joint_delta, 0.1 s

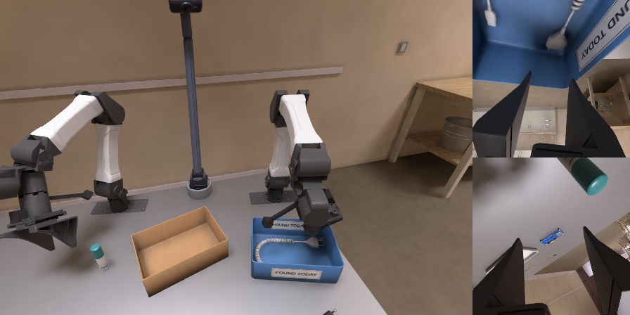R joints -21 -21 126 44 69 2, 322 -334 121, 56 16 -81, 20 93 32, 75. L joints 2 1 107 79 119 91, 310 338 107, -9 49 -87, -99 2 12, 47. Camera 759 93 644, -84 6 -54, 8 100 -1

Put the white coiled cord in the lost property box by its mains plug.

L474518537456510467500
